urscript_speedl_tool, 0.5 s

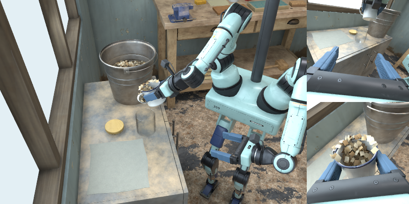R -21 714 914, -65 63 43, 54 -1 84, 81. L 225 788 684, -81 21 55, 56 0 83, 94. Camera 1748, -2 64 77, 100 3 0

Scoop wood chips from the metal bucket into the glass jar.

speedl(in_tool([-0.083, -0.023, 0.031, 0.10, -0.54, -0.09]), a=5) # right
rq_move(61) # right
speedl(in_tool([0.000, 0.000, 0.000, 0.00, 0.00, 0.00]), a=5) # left
rq_move(0) # left
